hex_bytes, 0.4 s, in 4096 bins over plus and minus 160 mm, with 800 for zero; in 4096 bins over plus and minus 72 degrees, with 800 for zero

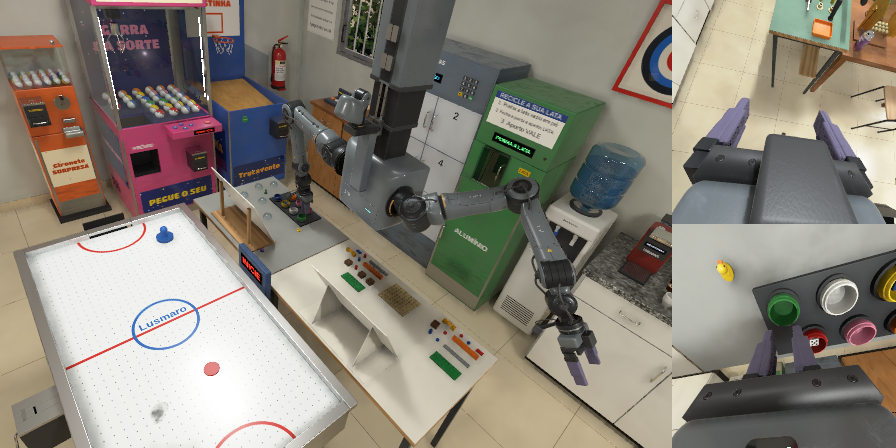R -13 1244 1772, 13 99 9, -61 1 79, 26. L 814 869 611, 48 71 -52, -74 0 -68, 94. Base. Camera 1322, 8 60 80, 99 -13 0

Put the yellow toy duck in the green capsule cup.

AF358A7DD80F6F7869BA5800800800800800800000800800800
